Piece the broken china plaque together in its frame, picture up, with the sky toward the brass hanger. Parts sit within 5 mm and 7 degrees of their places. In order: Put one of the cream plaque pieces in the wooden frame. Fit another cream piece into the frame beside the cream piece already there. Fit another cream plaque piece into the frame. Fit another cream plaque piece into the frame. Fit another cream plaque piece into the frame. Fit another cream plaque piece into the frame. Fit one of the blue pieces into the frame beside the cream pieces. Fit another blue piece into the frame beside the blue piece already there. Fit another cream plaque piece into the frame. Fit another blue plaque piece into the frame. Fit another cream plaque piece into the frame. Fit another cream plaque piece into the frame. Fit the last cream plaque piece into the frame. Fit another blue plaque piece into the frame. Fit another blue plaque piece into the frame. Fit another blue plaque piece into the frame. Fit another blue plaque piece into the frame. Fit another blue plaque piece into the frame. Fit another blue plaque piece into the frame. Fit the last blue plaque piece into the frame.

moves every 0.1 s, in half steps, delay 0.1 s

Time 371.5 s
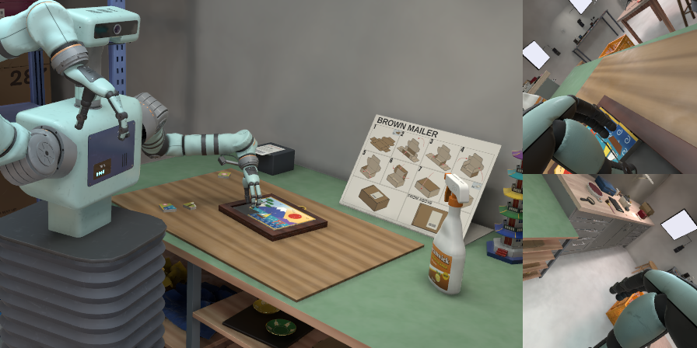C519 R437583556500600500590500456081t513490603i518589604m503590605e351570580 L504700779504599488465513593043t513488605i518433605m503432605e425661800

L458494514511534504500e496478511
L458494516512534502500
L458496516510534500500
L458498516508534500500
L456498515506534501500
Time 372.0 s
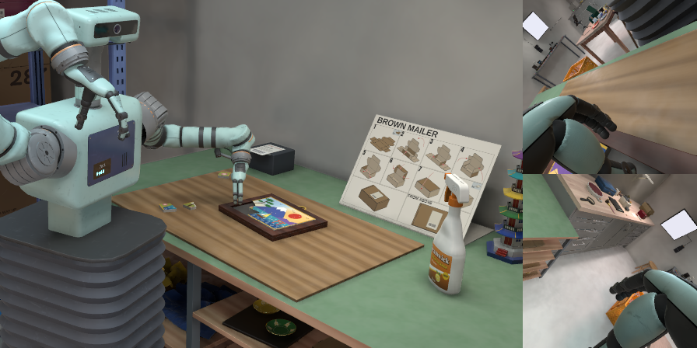C519 R437583556500600500590500456081t513490603i518589604m503590605e351569580 L492699783500600497496503600042t513487605i518433605m503433605e422654804

L455498517502536500500
L455498517500536502500
L455500517500534502500
L455502517500534500500
L456500515500536500500
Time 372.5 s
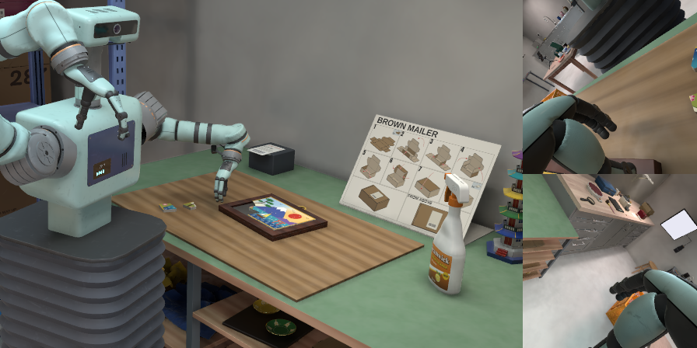C519 R437583556500600500590499456081t513490603i518589604m503590605e351569580 L478700789500600499532500595042t513487605i518433605m503433605e417647806

L456500515502536502500
L455502517502534502500
L455504517500534500500
L455504517500536500500e478496497
L454504517502536500500
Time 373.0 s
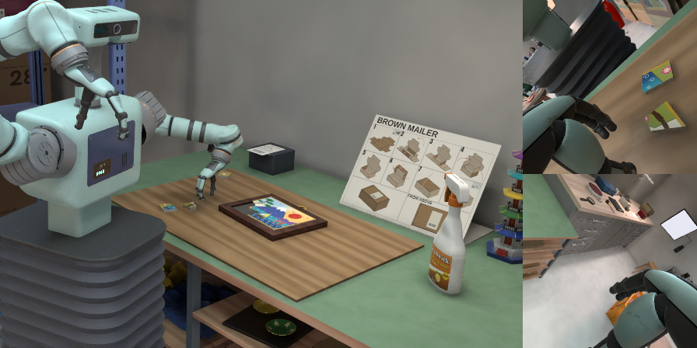C519 R437583556500600500590499456081t513490603i518589604m503590605e351570580 L466701794500600500562500578042t513487605i518433605m503433605e412644806

L456506515502534500500
L462508514500532502500
L467508511500526502500
L476508509500518500500
L487508505500512500500
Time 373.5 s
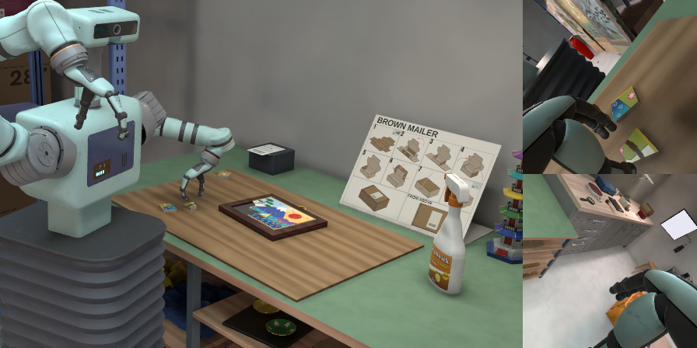C519 R437583556500600500590499456081t513490603i518589604m503590605e351570580 L456703798500600500581500559042t513487605i518433605m503433605e407643806

L494506501
L498500500
hold
hold
L504510499
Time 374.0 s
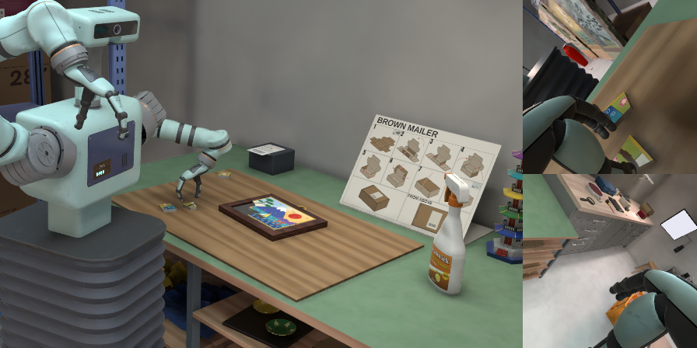C519 R437583556500600500590499456081t513490603i518589604m503590605e351570580 L454705799500600500584500554042t513487605i518433605m503433605e406644805

L504524499
L502526500
L502522500t500498500i500503500m500503500e505510497
L500512498t500492500i500509500m500508500
L500504498t500499500i500501500m500501500
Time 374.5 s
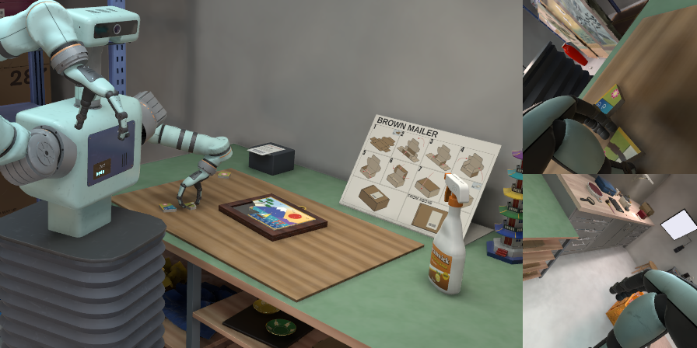C519 R437583556500600500590499456081t513490603i518589604m503590605e351569580 L454711799500600500584500554037t513485605i518436606m503436605e407648804

Lt500494499i500504499m500502499
L500498500t500491498i500505499m500502499
Lt501490498i500507499m500504499
hold
L500496500t501492499i500508499m500502500
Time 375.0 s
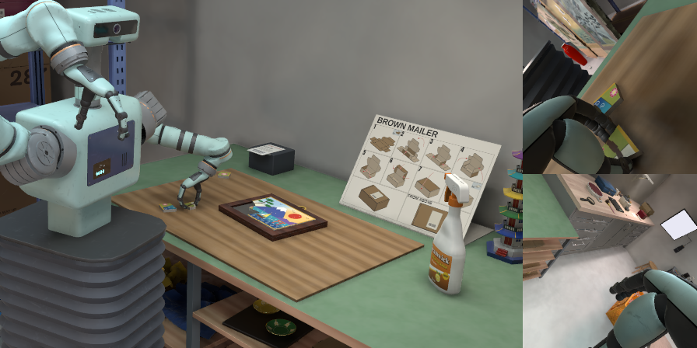C519 R437583556500600500590499456081t513490603i518589604m503590605e351569580 L454711799500600500584500554030t513481604i518438605m503440604e407648804

L502484500
L506470499t501491499m500502500
L521464498500502500500t501490498i499509498
L539466498t501489498m500503500
L566470498500502500500
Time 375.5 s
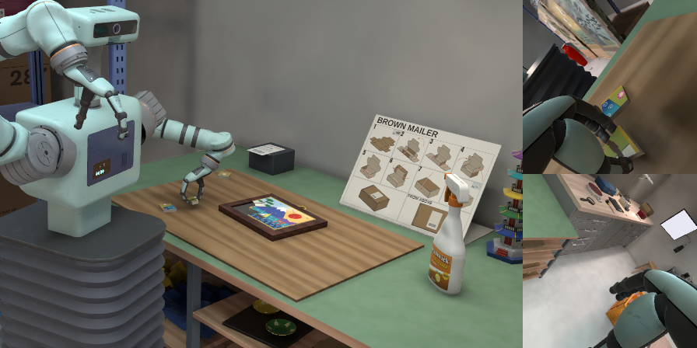C519 R437583556500600500590499456081t513490603i518589604m503590605e351569580 L459705799500600500585500553029t513481604i518439605m503440605e412642807

L584472497500504500500
L592478499500504500500e590488511
L592484499500504500500e589486505
L580488497503504497500e580484501
L566492498504504493500
